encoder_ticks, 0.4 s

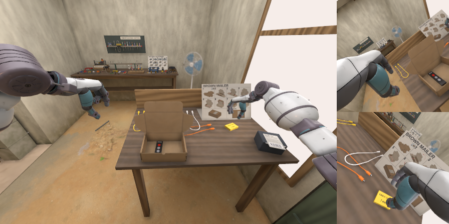R joints 91 41 -39 54 69 -69 -24, 955 -473 950, 0 0 -100, 92 39 0, 50, tips 21 23 153, 30 93 154, 6 93 155. L joints 81 64 -30 130 58 -82 42, 657 274 1165, 25 -4 -97, -95 16 -25, 31, tips 21 -23 153, 21 -93 155, 9 -54 93. Torso joints 435. Base. Head 0 31. Camera 226 0 1412, 85 0 -52, 0 -100 0
3085,2515,1605,2664,2828,1266,1771,50,21,23,153,30,93,154,6,93,155,2974,2781,1703,3532,2714,1112,2528,31,21,-23,153,21,-93,155,9,-54,93,435,0,0,2048,2048,2406

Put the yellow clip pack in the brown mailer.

3076,2501,1612,2624,2837,1286,1732,65,21,14,153,30,101,154,6,102,155,2974,2780,1703,3531,2713,1112,2528,30,21,-23,153,21,-93,155,9,-54,93,435,0,0,2048,2048,2406
